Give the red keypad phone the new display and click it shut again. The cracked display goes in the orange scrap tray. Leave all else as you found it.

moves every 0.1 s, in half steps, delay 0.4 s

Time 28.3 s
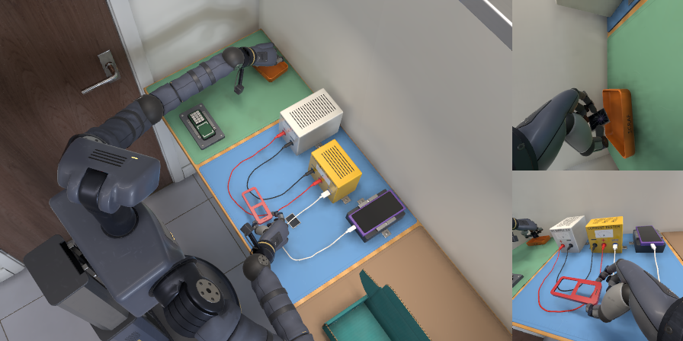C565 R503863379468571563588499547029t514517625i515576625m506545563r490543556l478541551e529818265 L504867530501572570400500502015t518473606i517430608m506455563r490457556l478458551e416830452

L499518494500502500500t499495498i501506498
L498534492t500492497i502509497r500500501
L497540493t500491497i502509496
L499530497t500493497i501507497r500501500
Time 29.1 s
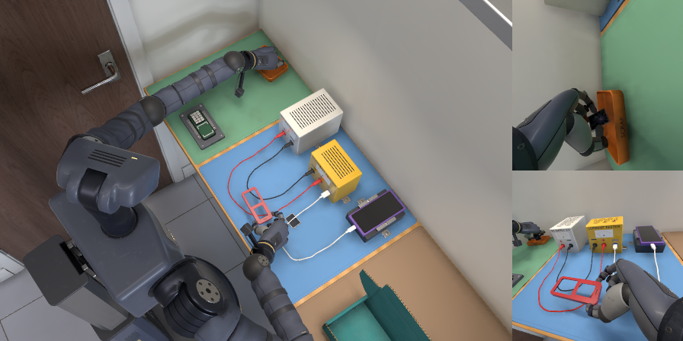C565 R503863379467571563588499547028t514517624i515576625m506545563r490543556l478541551e529818265 L505873530503571570400500504015t517473606i518431608m506455563r490457556l478458551e417831451

Lt499507501i499495500m500501504r500502502l500501501
Lt499506500m500500506r500502506l501502505
Lm500500506r500500505l500502503
Lt500502500m500500506r500501503l501502505
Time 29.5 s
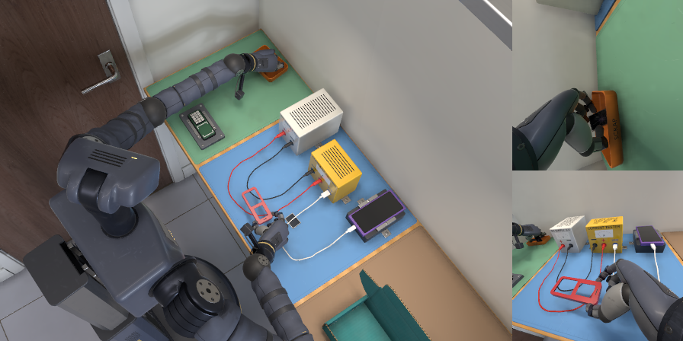C565 R503863379467571563588499547028t515517624i515576625m506545563r490543556l478541551e529818265 L505875530503571571400500504016t517474606i517430608m506455563r490457556l478458551e417831451

Lt500501500m500501505r500500502l501501504
Lt500501500m500501504r500500502
Lr500500502
Lr500500502l500500502
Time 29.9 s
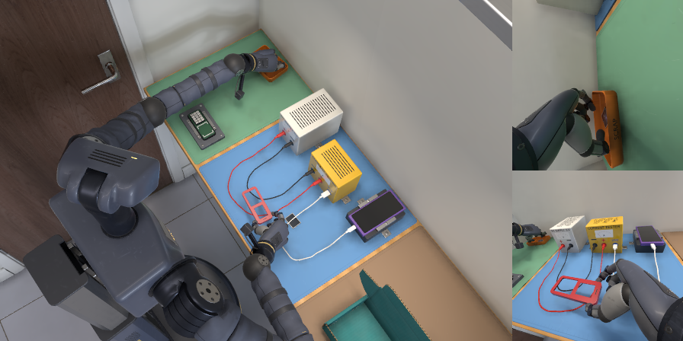C565 R503863379467571563588499547029t516517625i515576625m506545563r490543556l478541551e529818265 L505875530503571571400500504025t516480607i516425608m506456568r490459560l478460554e417831451

Lr500500502
Lr500500502
L498496499
L499476497r500501501
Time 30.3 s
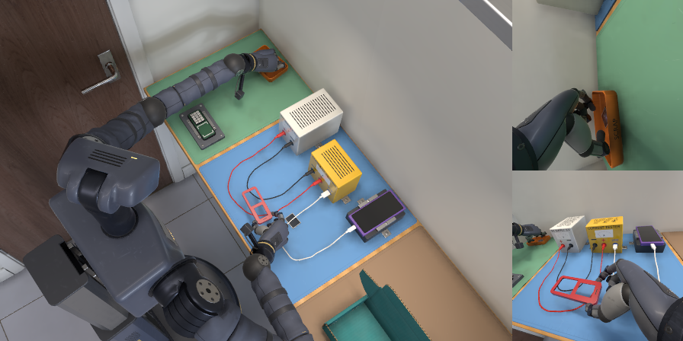C565 R503863379467571563588499547029t516517625i515576625m506545563r490543556l478541551e529818265 L505875530503571571400500504026t516482607i516425608m506457574r490459564l479461559e417831451

L499456494
L498452474495492497500
L493462452489484495500
L490478428484478492500
R500498500 L487490415483472489500
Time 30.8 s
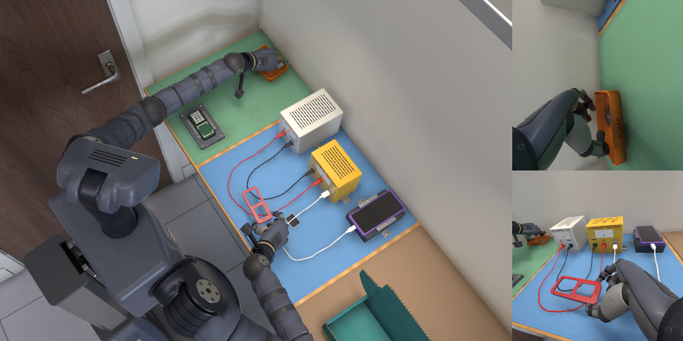C565 R503863379467571563588499547029t516517625i515576625m506545563r490543556l478541551e529818265 L505872529503571571400500504026t516482607i516425608m506457574r490459566l479461560e416831451

L487500407482470488500e489554452
L487500407481468490500
L487502407481468490500
L487502407481470490500
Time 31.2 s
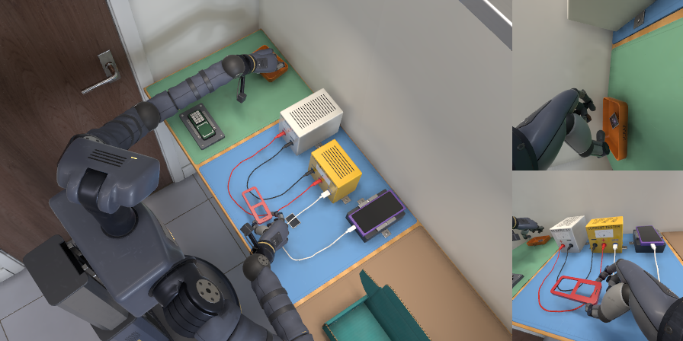C565 R503863379467571563588499547029t516517625i515576625m506545563r490543556l478541551e529818265 L503865518498577564400505491026t516482607i516425608m506457574r490460566l479461560e412835449

L487502407479470488500
L487500407479470488500
L487502407479470491500
L488502406479470491500e505524456
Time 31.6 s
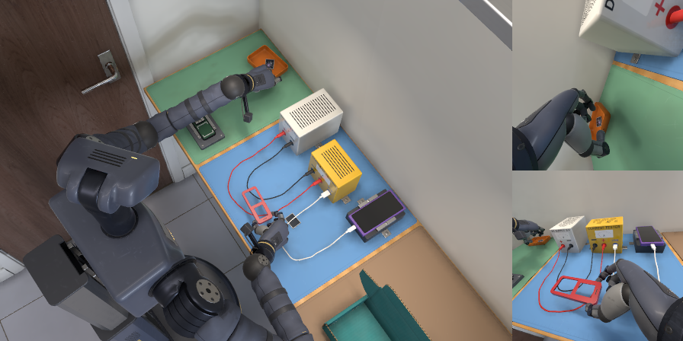C565 R503863379467571563588499547029t516517625i515576625m506545563r490543556l478541551e529818265 L500865498492585552406511468026t516482607i516425608m506457574r490460566l479461560e410846439

L488504406481470490500e498518470
L485508406481470490500e492512480
L485512406478470490500e492510483
L487514407478470490500e491506492
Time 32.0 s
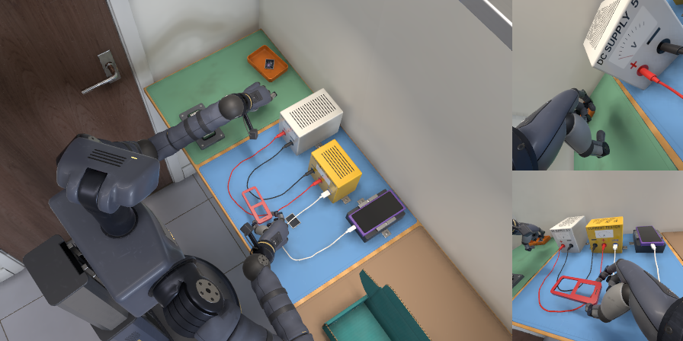C565 R503863379467571563588499547029t516517625i515576625m506545563r490543556l478541551e529818265 L497866475490593535418512444026t516482607i516425608m506457574r490460566l479461560e411855425

L488518406479472491500e492508490
L485522406481472490500e493508486
L486524409481472490500e496514466
L486522416482474491500e500518450
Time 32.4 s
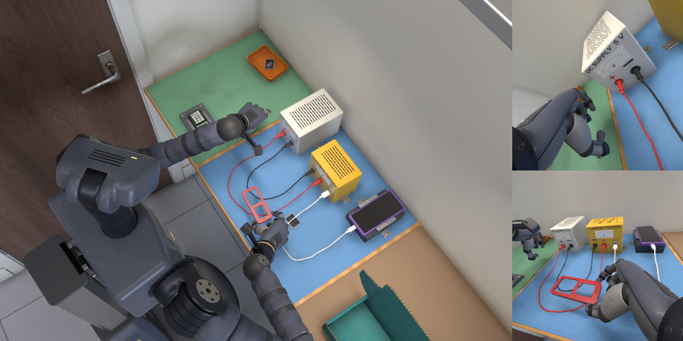C565 R503863379467571563588499547029t516517625i515576625m506545563r490543556l478541551e529818265 L494868454492598519434509426026t516482607i516425608m506457574r490460566l479461560e409857422

L491518434486480493500
L494512455489486495500
Rt500522496 L496508478
L499504494497498501500
